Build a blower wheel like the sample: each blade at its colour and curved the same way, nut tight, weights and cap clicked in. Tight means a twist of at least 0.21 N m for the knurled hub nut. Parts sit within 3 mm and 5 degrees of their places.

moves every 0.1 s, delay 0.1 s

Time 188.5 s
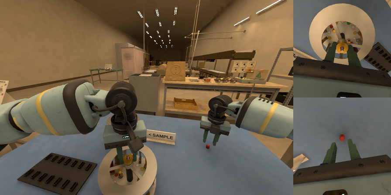C521 R577600347501600500588500453032e614546279 L483576304500600500400500496030e410535284

L500502498499551500500
L500502498499549501500
L500502499499531501500
L501502500499512500500
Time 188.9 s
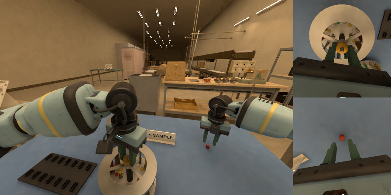C521 R577600347501600500588500453032e614546279 L483577304499600500418500557030e410538285

hold
hold
L501502499500511500500
L501502499500519500500
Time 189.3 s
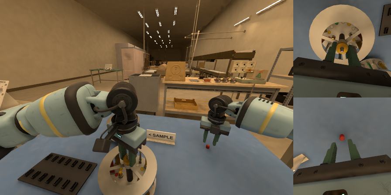C521 R577600347501600500588500453032e614546279 L483577304499600500421500562030e410539286

L501502499500515500500e500500500
hold
hold
L501502499499502500500
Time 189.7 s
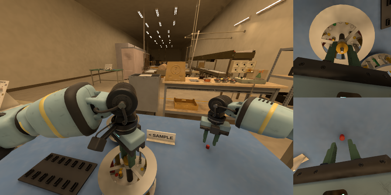C521 R577600347501600500588499453032e614547279 L483577304499600500429500571030e410539286

hold
R500501500 L501502499499502500518
R502507502
R504514504 L501500500
R503517504 L501490500e499487497
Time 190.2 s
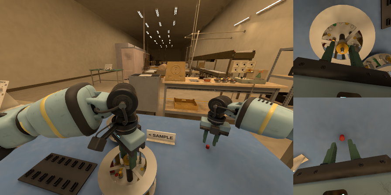C521 R578603348501600500588499453032e614548279 L483577304499600499430500572048e410539286

R501516503 L498479500500499500500e497477494
R501512501 L486472499500494500500e489478491
R500507500501500501468 L472471499500490500500e478482487
L459479498500485500500e465480479
